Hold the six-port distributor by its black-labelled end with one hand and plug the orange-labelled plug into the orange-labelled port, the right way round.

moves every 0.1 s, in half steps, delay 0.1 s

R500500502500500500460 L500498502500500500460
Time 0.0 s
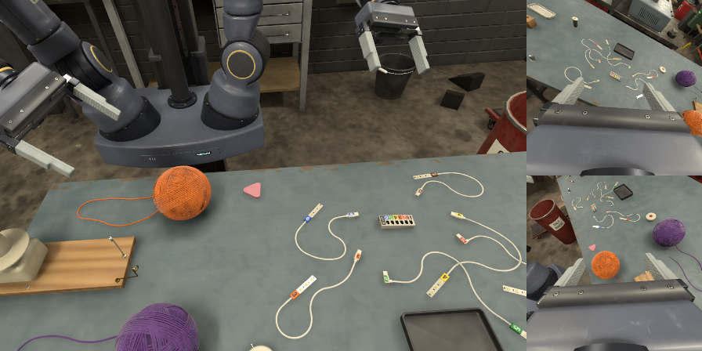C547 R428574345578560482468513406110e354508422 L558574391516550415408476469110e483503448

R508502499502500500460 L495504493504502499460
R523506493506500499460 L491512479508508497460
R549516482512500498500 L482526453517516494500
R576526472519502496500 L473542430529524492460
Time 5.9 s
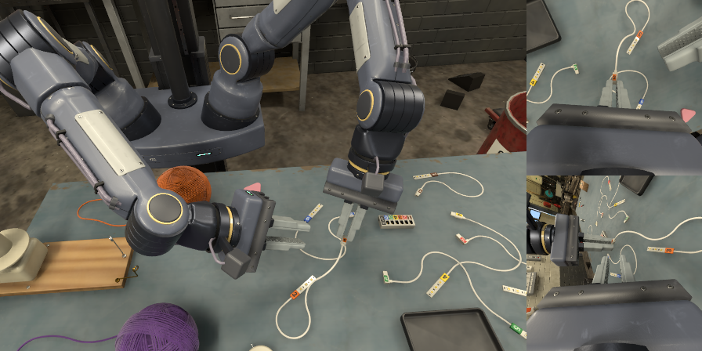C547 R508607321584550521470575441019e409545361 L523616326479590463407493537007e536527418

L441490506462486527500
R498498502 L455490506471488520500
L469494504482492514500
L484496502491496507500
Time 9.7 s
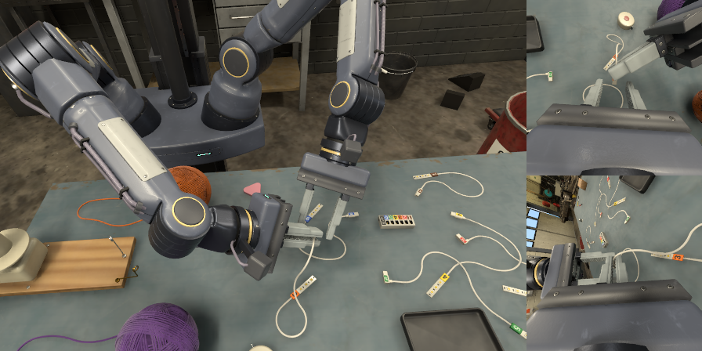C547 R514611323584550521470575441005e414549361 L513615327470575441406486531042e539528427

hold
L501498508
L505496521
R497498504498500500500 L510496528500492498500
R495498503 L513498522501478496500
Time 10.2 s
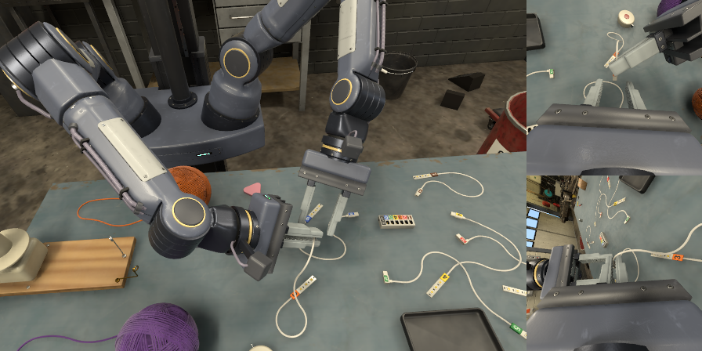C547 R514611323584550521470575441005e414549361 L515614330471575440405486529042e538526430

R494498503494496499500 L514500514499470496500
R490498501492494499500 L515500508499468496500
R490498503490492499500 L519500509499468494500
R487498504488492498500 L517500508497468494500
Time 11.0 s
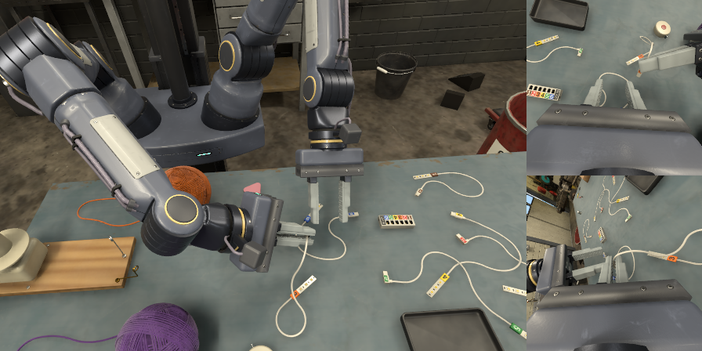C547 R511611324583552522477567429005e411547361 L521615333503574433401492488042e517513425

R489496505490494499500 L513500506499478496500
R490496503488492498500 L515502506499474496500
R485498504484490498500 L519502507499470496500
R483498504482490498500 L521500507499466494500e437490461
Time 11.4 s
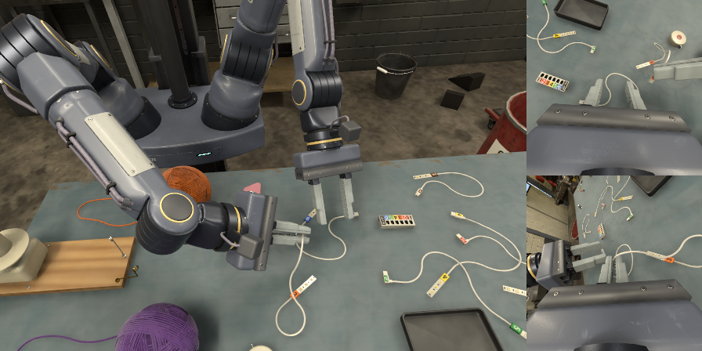C547 R509611324582553522482560422005e410546361 L525616334517573434405494469042e506510419

R483498504482488498500 L525500509499460494500e433494459
R479498505478484497500 L531504510497452492500e418500448
R475498507474482496500 L535504511497444490500e407510439
R473496506470482496500 L535504513497440490500e392520431
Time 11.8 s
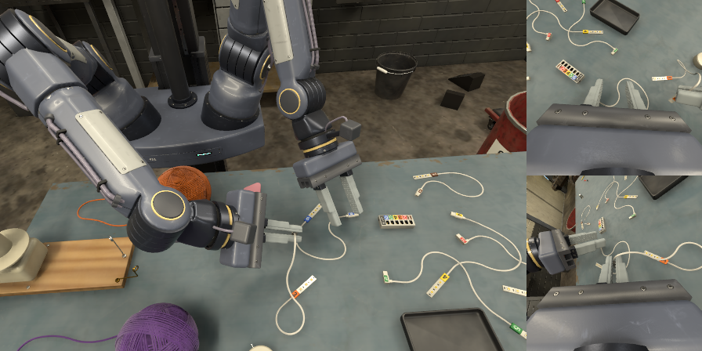C547 R504611325581555522492547412005e406544361 L532616336542571443421498439042e490509409

R475498507470482496500 L534506517497438490500e371536424
R477498505472482498500 L533506513495442489500e383544427
R477498505476482499500 L529506510495446491500e435540445
R479498507474482496500 L528510514495444491500e482532451
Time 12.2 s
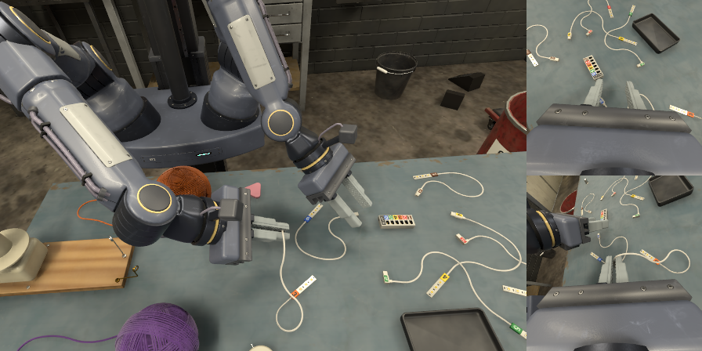C547 R499610325579557521506528404005e403541361 L539618338567565465453501412042e469517396

R477498507472482496500 L528514518497442494500e503534450
R475498507472482498500 L522516515497444494500e507536450
R477498505474482498500 L515516512497452494500
R481498505478484497500 L511514510499468496500
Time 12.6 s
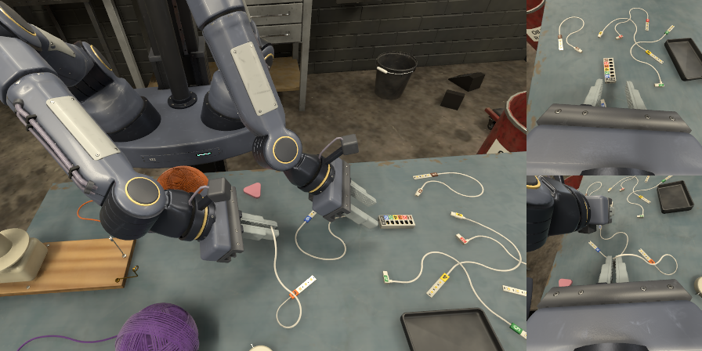C547 R495610326578560520519508402005e398539362 L544621341579561493491500400042e470524386

R487498504486490498500 L507510507500484498500
R494498503492494499500 L505506505
R497498504
hold
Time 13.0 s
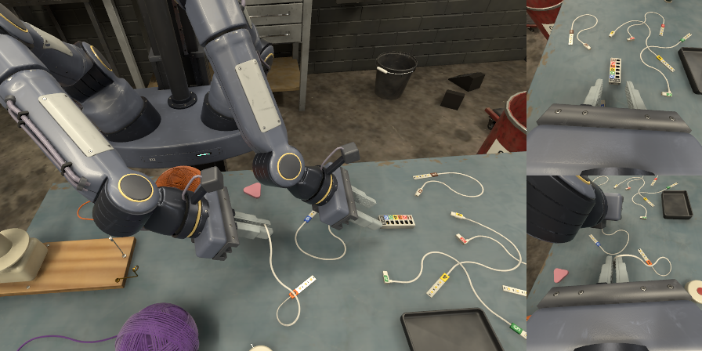C547 R493610327577560520524500403005e396538362 L545623342580560499498500400042e471526383

hold
L508504501498500500500
L516512500
L522516499
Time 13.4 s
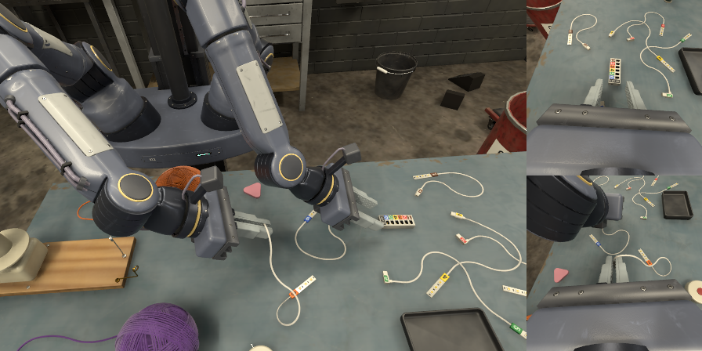C547 R493610327577560520524501403005e396538362 L547624341580560498498500400042e471527382

L522516499
L516512502
R498498502 L510506501
L504500501
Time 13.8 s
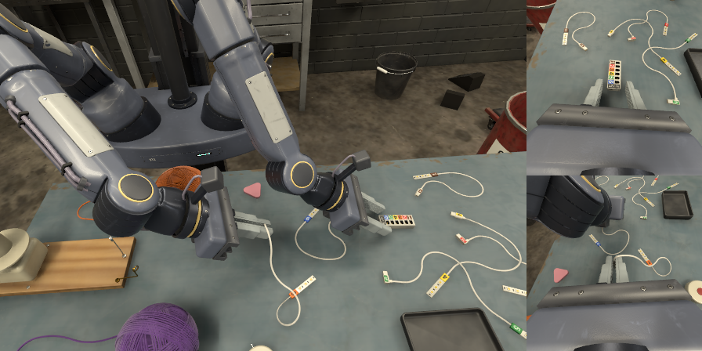C547 R493610327577560520524501403005e396538362 L551627341580560498498500400042e472530379

hold
hold
L500498502500500500460
L500498502500500500460
L498498502500500500460
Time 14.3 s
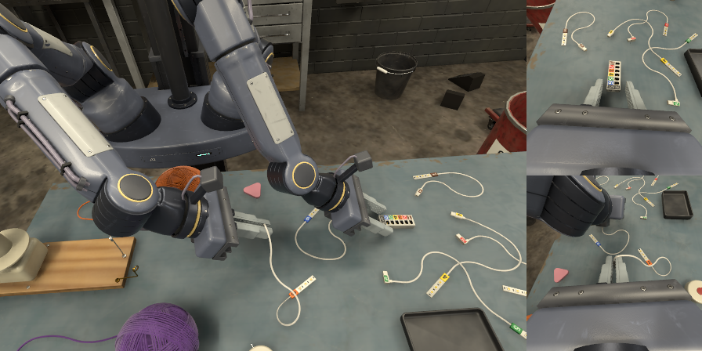C547 R493610327577560520524501403005e396538362 L551627341580560498498500400041e473530379

L498498502500500500467
hold
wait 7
L502498502
hold
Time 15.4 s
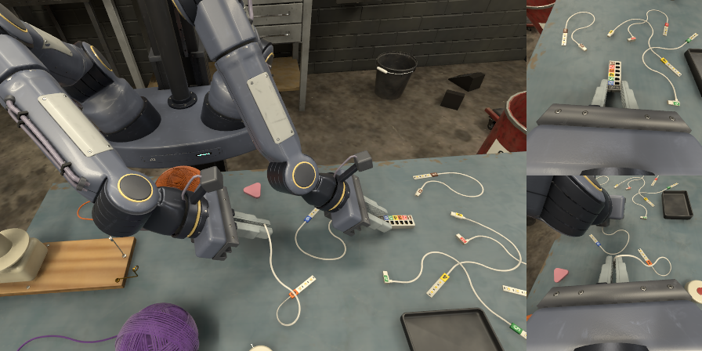C547 R493610327577560520524501403005e396538362 L551627341580560498498500400024e473530379

hold
hold
L498488502500502500500
L494476501500506500500
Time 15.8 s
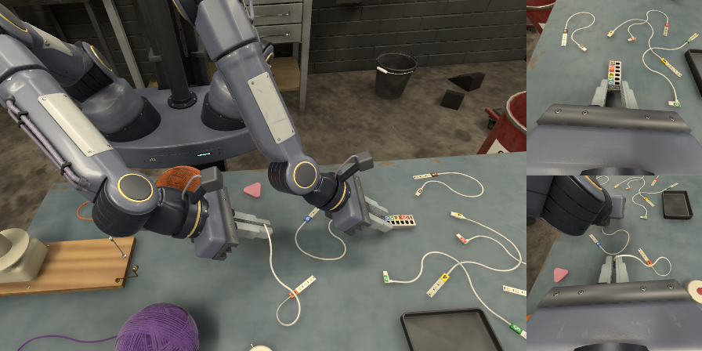C547 R493610327577560520524501403005e396538362 L551626341580560498497500400024e473529380

L474470498498518500500
L450474493498534500500
L423482487500550498500
L405488487500560498500
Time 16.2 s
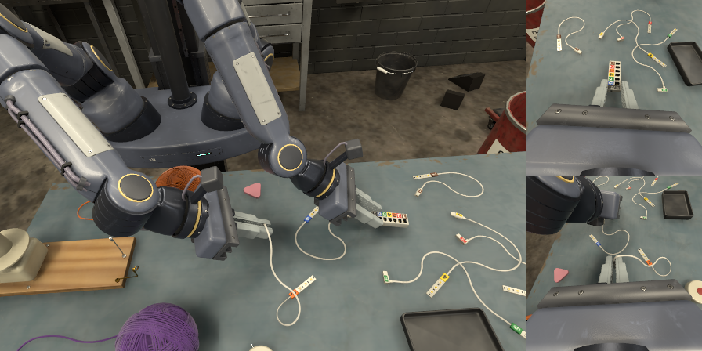C547 R493610327577560520524501403005e396538362 L542621339577560479474499403024e465524387

L404494491500558500500
L414500494502552500500e488474541
L418502493502550500500e563452539
L409500490500556502500e604448536
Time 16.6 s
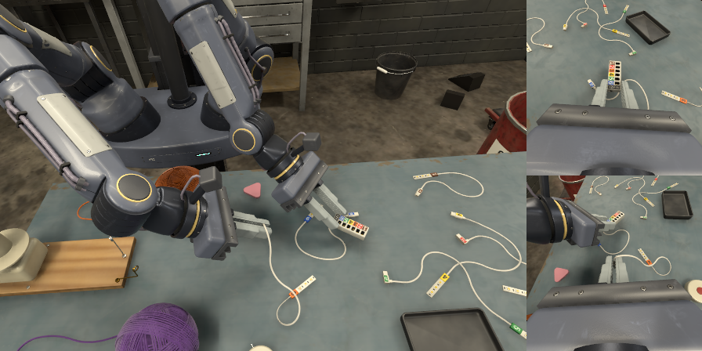C547 R493610327577560520524501403005e396538362 L522621337563560451438501421024e461518397

L399498488498562502500e613460532
L397498488498562500500e602476522
L405502489498556500500e585490510
L420506491500548500500e565500497
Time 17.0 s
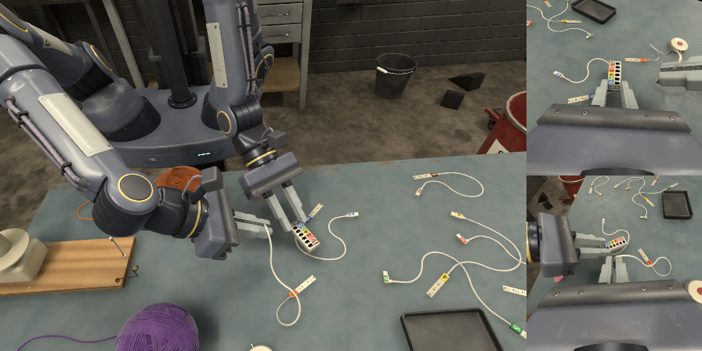C547 R493610327577560520524501403005e396538362 L501622335537560429411500454024e481512402

R500500502 L436510495500540500500e550506489
R500504502 L458514498498528500500e535512481
R500510502 L476520499498518500500e526518473
R498522502 L490520499e520516474
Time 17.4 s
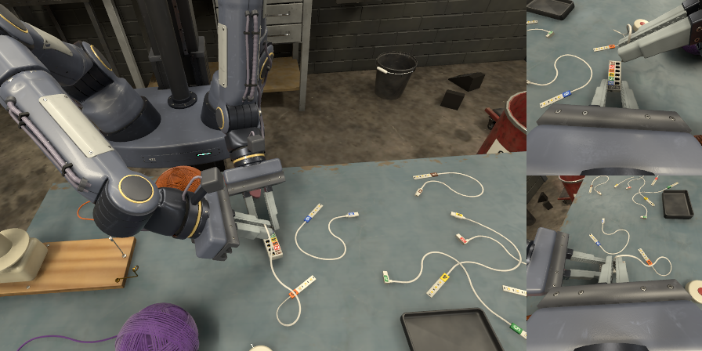C547 R493612327577560520524501403005e397539362 L491625334520560422403500475024e488515398

R498534502498502500500 L498514502500502500500e515512480
R498536502 L500506502
R500532502
R500522502
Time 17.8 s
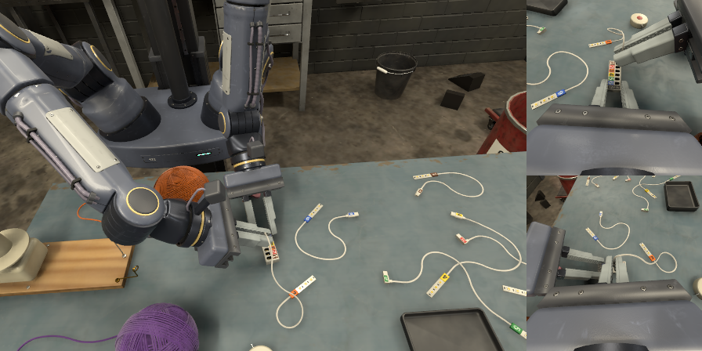C547 R493619327577560519524500403005e397542359 L491627334519560422403500476024e490516396

R500512502
hold
hold
hold
R500500502500498500500
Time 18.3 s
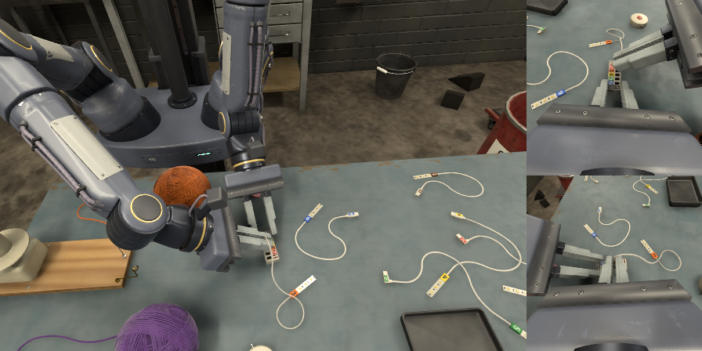C547 R493621327577560519523500403005e397543359 L491627334519560422403500476024e490516396

R500502502500498502500
R500504502500498502500
R500502502
R500502502
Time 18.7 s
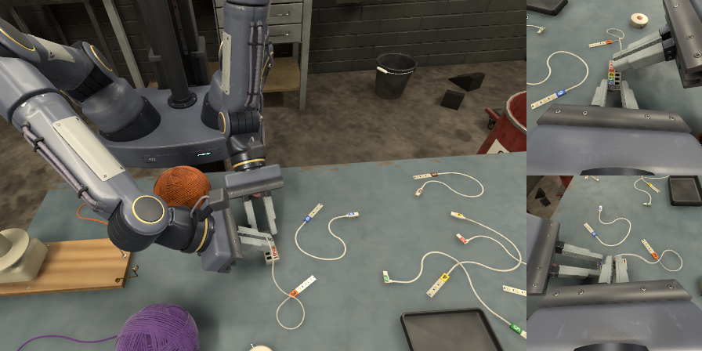C547 R493622327577561520525500403005e398544359 L491627334519560422403500476024e490516396

R500504502
R500506502
R498508502
R498508502
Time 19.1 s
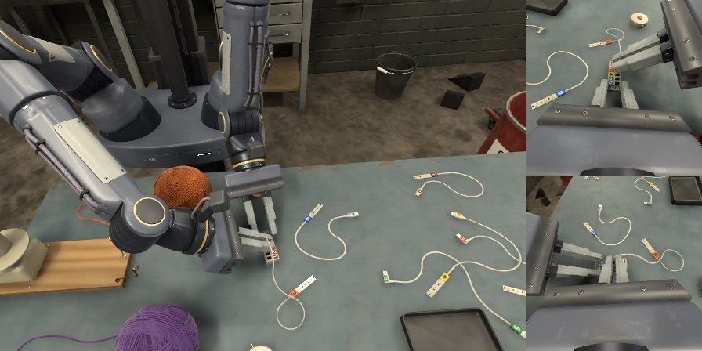C547 R493622327577561520525500403005e398544358 L491627334519560422403500476024e490516396

R498510502
hold
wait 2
R498510502
R498514502500500500500
